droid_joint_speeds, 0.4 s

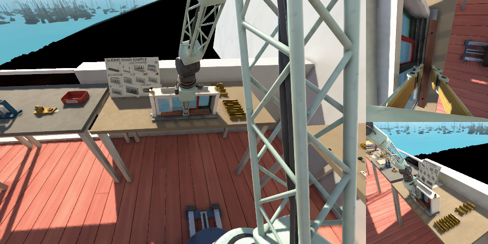R joints -13 30 117 -12 18 113, 760 143 93, 26 0 -96, -96 0 -26, 25. Torso joints 26. Base. Camera 63 205 660, 72 -5 -69, -7 -100 0

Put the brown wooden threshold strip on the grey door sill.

[0.01, 0.10, -0.02, -0.05, -0.07, 0.05, 1.00, 0.000, 0.000, 0.000, 0.000]
